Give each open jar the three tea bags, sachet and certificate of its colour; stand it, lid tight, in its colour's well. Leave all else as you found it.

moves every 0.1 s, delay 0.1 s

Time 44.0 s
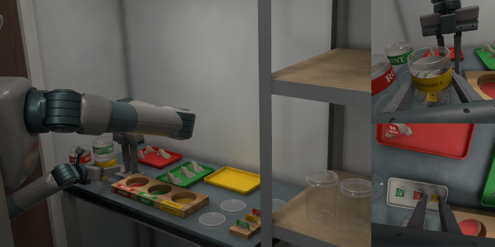C518 R432710739500600499578499438027e484637672 L413698732545527585588500453079e307704645

hold
R499502499500499500497
hold
R499501499500500500497
hold
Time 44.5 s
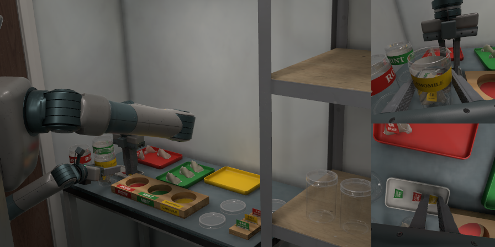C518 R432711739500600500579500438020e484638672 L413698732545527585589500453079e307704645

hold
R499501499500500500497
hold
R499499499
R499489499
R499475499
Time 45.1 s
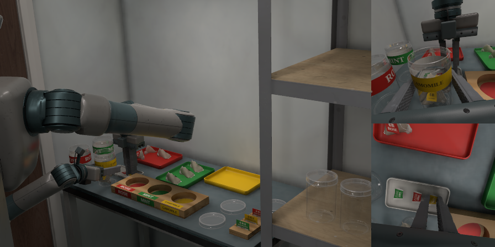C518 R432711739500600500579500438018e484638672 L413698732545527585588500453079e307704645

R497454498
R494438497500500500497
R489428494e503468511
R482425491
R469433484
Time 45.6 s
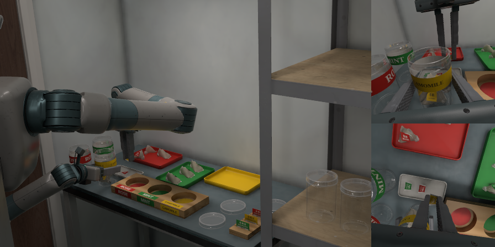C518 R429685738500600500578500438017e486628674 L413698732545527585589500454079e307704645

R456448477e490475520
R450472474e487482520
R452494474e486490518
R462516480
R474530486
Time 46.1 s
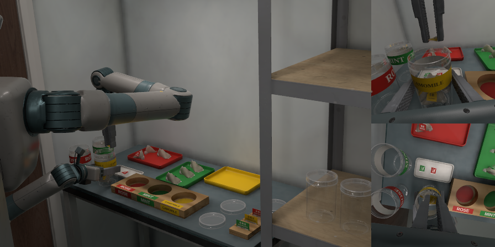C518 R412679729500600500579500438017e481622681 L413698732545527585589500454079e307705645

R486534492
R493531496
R497520498
hold
hold
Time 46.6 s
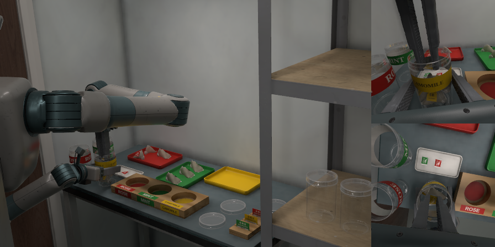C518 R410688728500600500579500438017e480628681 L413698732545527585589500453079e307705645

R499500499
hold
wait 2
R499499499500500500511
hold
hold
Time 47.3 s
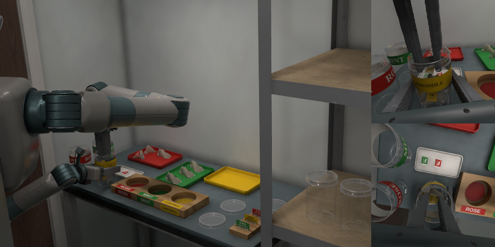C518 R410689727500600500579500438028e480628681 L413698732545527585589500453079e307705645

hold
R499497499
R499486499
R501473497500499500500
R508462491500497500500
R519459483499493500500
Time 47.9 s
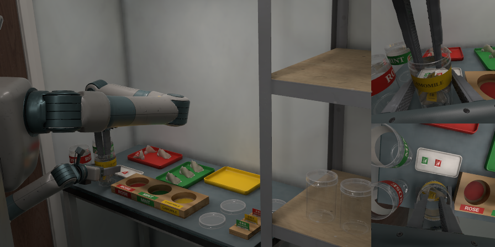C518 R411682727500600500579500439028e481625681 L413698732545527585589500453079e307705645

R535468470498488501500
R549482458497483501497
R559495449497479502500
R563503445496477501497
R565508444496477501500
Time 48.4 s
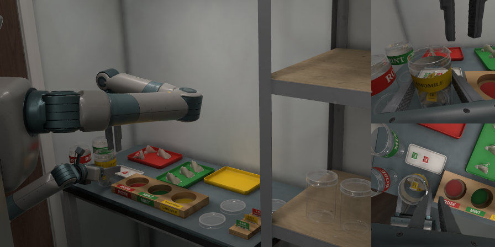C518 R430675712498600497591500458022e497619662 L413698732545527585588500453079e307705646

R565510444496477501500
R566511443495477501500
R566511443495476500500
R567511443496476500500
R566511443496476500500
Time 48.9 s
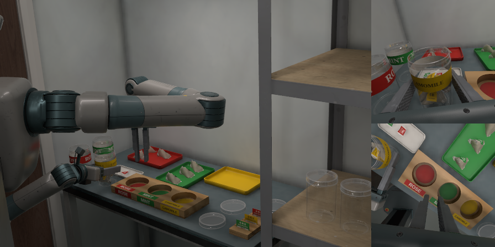C518 R457680690499600491599500490022e511614630 L413698732545527585589500453079e307705646

R567511444496477499500
R567511444496477499500
R567511444496477499500
R567511444496476499500
R567511444496476498500
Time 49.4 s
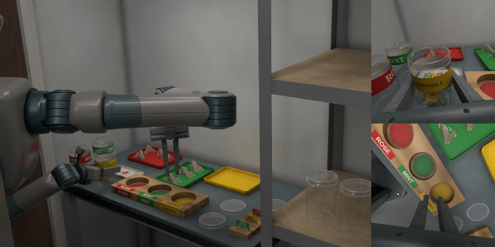C518 R482685670502599486598500518022e514603600 L413698732545527585589500453079e307705646

R568511444496476498500e492473444
R568511444496476498500
R568511444497476498500
R568512444497476497500
R568511445497476497500
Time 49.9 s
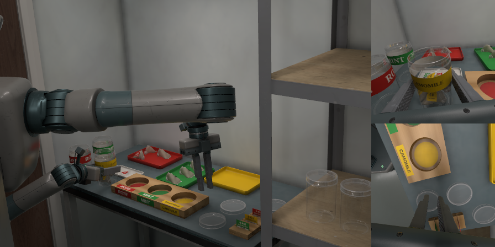C518 R510690649509598483587500549022e510592580 L413698732545527585589500453079e307705646

R565510447497477497500e488482470
R560509451497479497500e489485474
R549507460498483497500
R536505470498487497500
R521502482499492498500
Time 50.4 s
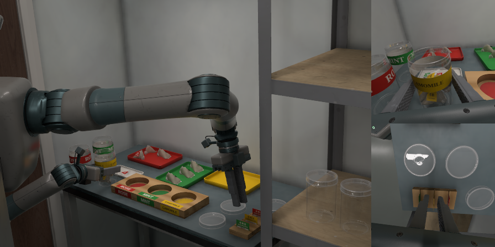C518 R534695630517597483570500572022e506585569 L413698732545527585589500453079e307705646

hold
R503499496
hold
hold
hold
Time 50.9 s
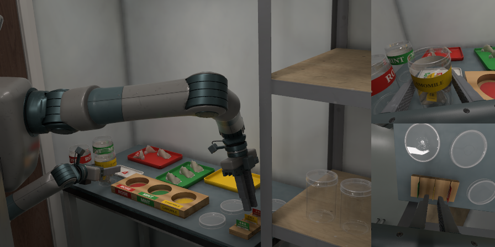C518 R538695627519597484566500575022e505584568 L413698732545527585589500453079e307705646

R499509500
R499519500
R499525500
R499524499
R499518499
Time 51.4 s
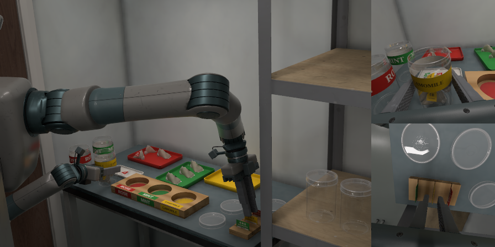C518 R538702627519597484566500575022e507586572 L413698732545527585588500453079e307705646

R499510499
R499504499
R499501499
hold
hold
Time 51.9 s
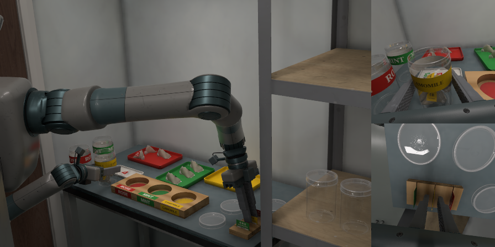C518 R538705627519597484566500575022e507587573 L413698732545527585589500453079e307705646

R499499500500500501478
hold
hold
hold
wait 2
R499487499
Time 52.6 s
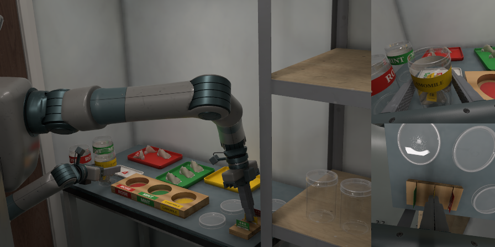C518 R538705627518597484566501575000e507587573 L413698732545527585589500453079e307705646

R498476500500499500500e495495488
R492466504501496500500
R484464511501494501500
R468468525502491502500
R453473537502488502500
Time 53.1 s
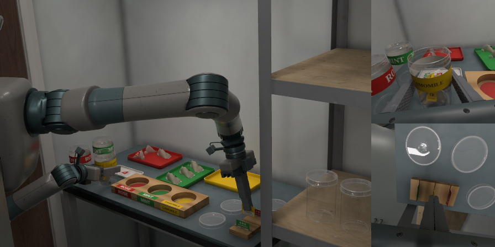C518 R532693632518597486560500580000e505585569 L413698732545527585589500454079e307705646

R441478547502486503500
R435481551502486503500e510515521
R433483553502486503500
R432483554502486503500
R431483554502486504500
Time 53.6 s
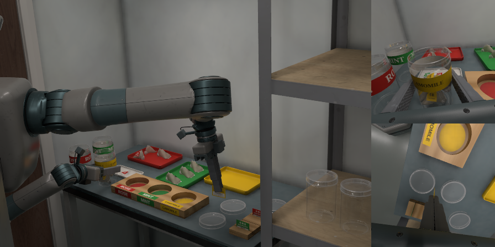C518 R509687650517598492545500589000e509590577 L413698732545527585589500453079e307705646

R431483554502486504500
R431483553501486504500
R431483553501485504500
R431483553501485504500
R431483554501486504500e503533577
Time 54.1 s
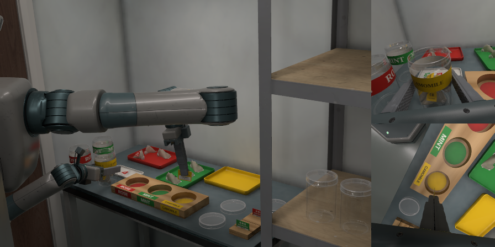C518 R482680672513599496526500596000e514603601 L413698732545527585589500453079e307705646

R431482554501486504500
R431482554501486504500
R431482553501485504500
R431483553501485504500
R430483553501486504500
